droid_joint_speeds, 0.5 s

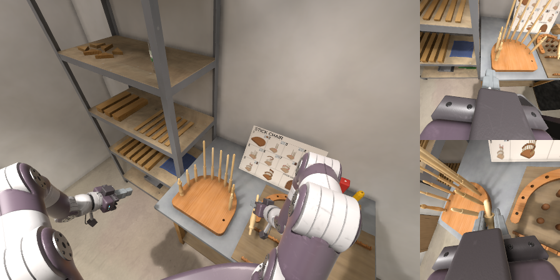R joints 40 33 66 91 -40 -54 17, 397 -318 964, 73 8 -68, -21 -92 -32, 21. L joints 28 43 28 92 -93 -54 19, 510 223 1074, 50 -65 -57, -81 -59 -3, 0. Torso joints 892. Base. Camera 23 -18 1773, 71 -16 -69, -22 -98 0

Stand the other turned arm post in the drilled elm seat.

[0.05, 0.16, 0.09, -0.20, -0.43, -0.49, -0.25, 1.00, 0.00, 0.00, 0.00, 0.00, 0.00, 0.00, 0.00, 1.00, 0.000, 0.000, 0.000, 0.000]
